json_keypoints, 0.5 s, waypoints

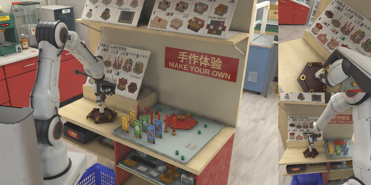R 660 -8 107, 0 6 -100, 99 -12 -1, 9, tips 21 44 176, 22 86 178, 10 64 89, -15 61 79, -31 59 72. Base. Camera -814 -572 831, 90 21 -39, 22 -97 0
{"arm": {"points": [659.9, -15.0, 226.8, 645.2, -6.1, 107.2, 674.5, -9.6, 106.9], "thumb": [21.2, 44.2, 176.4], "index": [22.3, 85.8, 178.0], "middle": [9.7, 64.3, 89.1], "ring": [-14.7, 61.2, 79.3], "little": [-31.2, 59.4, 72.2]}, "base": [0.0, 0.0, 0.000]}

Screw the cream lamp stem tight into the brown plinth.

{"arm": {"points": [656.3, -14.7, 225.9, 648.6, -4.7, 106.2, 667.0, -12.5, 106.0], "thumb": [22.4, 56.1, 173.9], "index": [23.8, 74.5, 174.7], "middle": [9.6, 64.3, 88.9], "ring": [-15.0, 61.7, 78.8], "little": [-30.2, 58.6, 72.2]}, "base": [-0.1, -0.1, 0.000]}
